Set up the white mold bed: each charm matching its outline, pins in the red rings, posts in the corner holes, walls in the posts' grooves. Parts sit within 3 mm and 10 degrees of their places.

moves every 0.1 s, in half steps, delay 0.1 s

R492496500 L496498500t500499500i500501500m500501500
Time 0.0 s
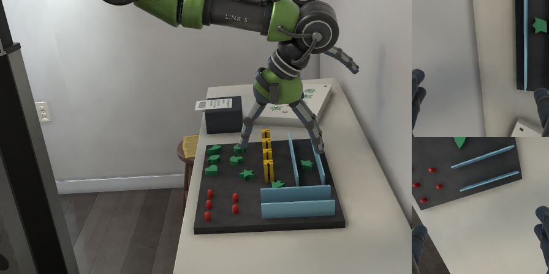C526 R526614472500600500596500472126t500425646i512574647m488574647e462528478 L565614550546588487416548524126t500575645i512426647m488426647e470555578

L486504503498492500500t500491500i500509500m500509500
Re500496500 L468512510494482500500t500488500i500512500m500512500
L439524517488466503500t500489500i500511500m500511500
L411534527484450505500t500489500i500511500m500511500
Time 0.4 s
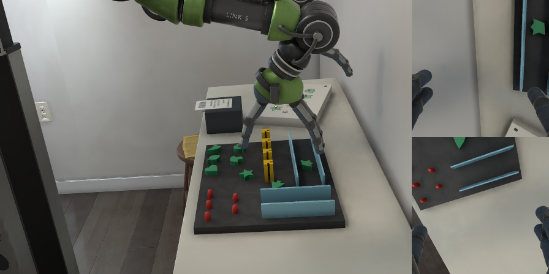C526 R527614472500600500596500472126t500425646i512574647m488574647e463526478 L562615551546588488414548518112t500565646i512436647m488436647e469557578

L388538532482442509500t500489500i500511500m500511500
L374538537483438511500t500489500i500511500m500511500
L368534537483438513500t500489500i500511500m500511500
L364528538483440517500t500489500i500511500m500511500
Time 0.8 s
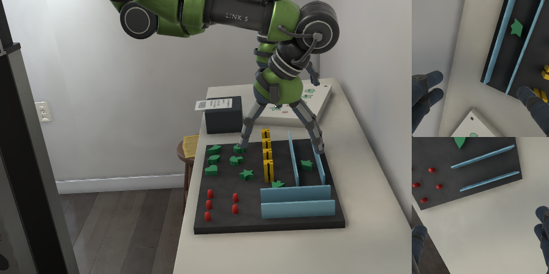C526 R526614472500600500596500472126t500425646i512574647m488574647e463527478 L544622557545589495412544484086t500552646i512449647m488449647e453569584

L364524536483444519500t500489500i500511500m500511500
R492496500 L362518534485446521500t500489500i500511500m500511500
L362516534487448523500t500489500i500512500m500512500
L362512532487448525500t500488500i500512500m500512500
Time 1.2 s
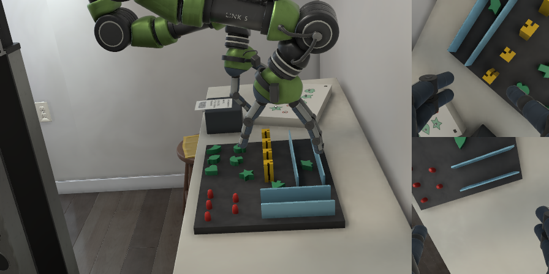C526 R526614472500600500596500472126t500425646i512574647m488574647e463526478 L521626563536593500418532452060t500539646i512462647m488462647e433577590

L361512530487448527500t500494499i500505499m500505499
L361512528488448529500t500478493i500517496m500517496
L365514528490448531500t500494498i500505499m500505499
L369518525490448535500t500480493i500516496m500516496
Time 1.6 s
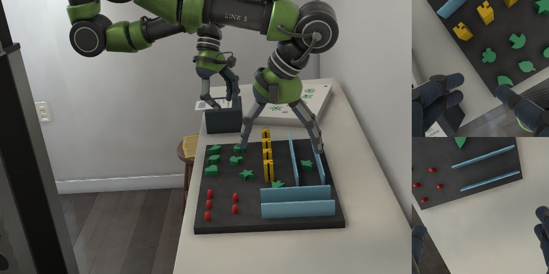C526 R526614472500600500596500472126t500425646i512574647m488574647e463527478 L501628568523597502431518430038t500527644i512472646m488472646e415580594

L389520522492452533500t500508503i500496502m500496502
L413522519493460526500
L445518513495472518500
L470510506
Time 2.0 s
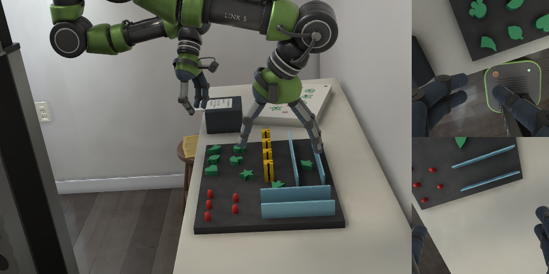C526 R526614472500600500596500472126t500425646i512574647m488574647e463527478 L480632573503600500453502412032t500525645i512476646m488476646e401580596

hold
hold
hold
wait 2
L496498500
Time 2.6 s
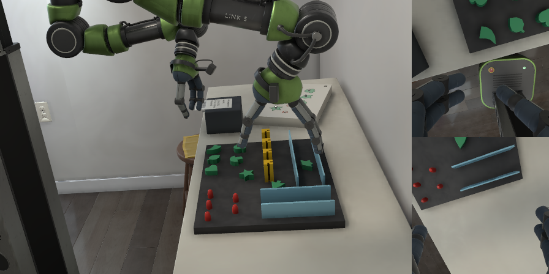C526 R526614472500600500596500472126t500425646i512574647m488574647e463527478 L477633573500600500457500410037t500528645i512474647m488474647e398579596

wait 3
B500501499
B499504492
B498509480
B496516466
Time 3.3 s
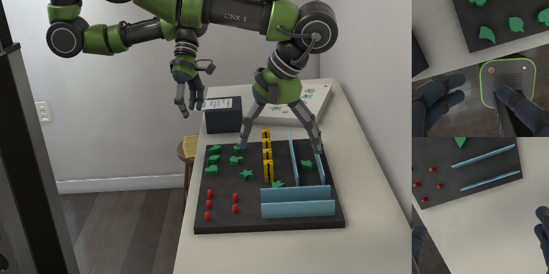C526 R525614471500600500596500471126t500425646i512574647m488574647e462527478 L477632573500600500456500410037t500528645i512474647m488474647e399579597

B495523454
B494528444
L498500506 B494532436
B494534430
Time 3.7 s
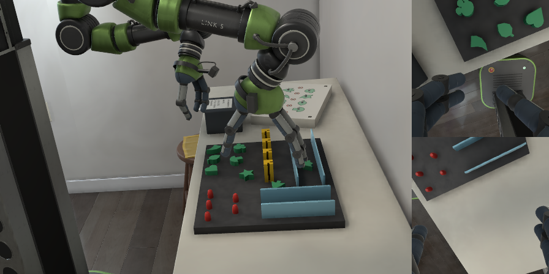C526 R517614462500600500592500461126t500425646i512574647m488574647e453527476 L480632569500600500447500415037t500528645i512474647m488474647e406579602

B494536426
B494536425
B494535427
B494533432
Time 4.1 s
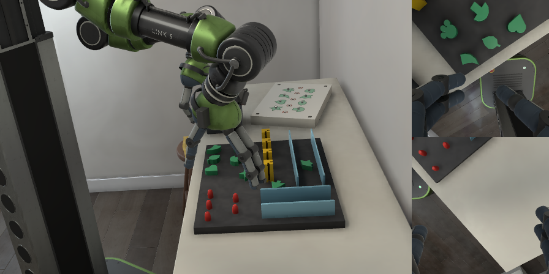C526 R495614448500600500580500440126t500425646i512574647m488574647e438527476 L485632561500600500428500431037t500528645i512474647m488474647e419579610

B494530439
B495525447
B496520458
B497514471
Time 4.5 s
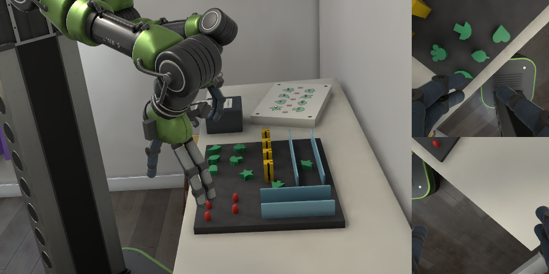C526 R476614441500600500567500426126t500425646i512574647m488574647e425527479 L487633553500600500416500445037t500528645i512474647m488474647e432579614

B498507485
hold
hold
hold
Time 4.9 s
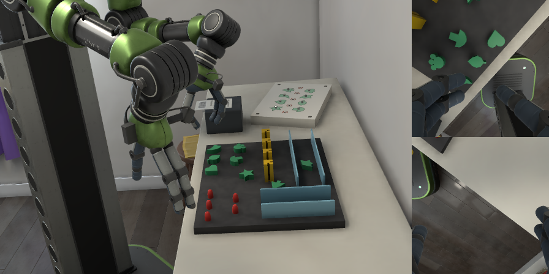C526 R470614439500600500563500422126t500425646i512574647m488574647e421527480 L488633551500600500413500450037t500528645i512474647m488474647e436579614

hold
hold
hold
L502510502
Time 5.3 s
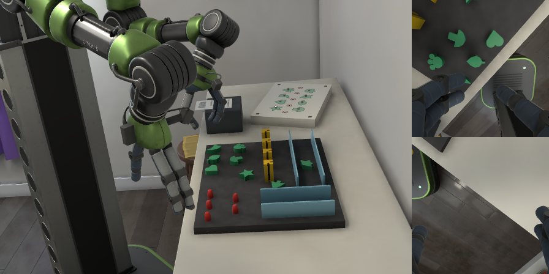C526 R469614439500600500563500422126t500425646i512574647m488574647e421527480 L487632550500600500413500450037t500528645i512474647m488474647e436579614

L502526500
L504550498
L506570498500498500500
L508584498
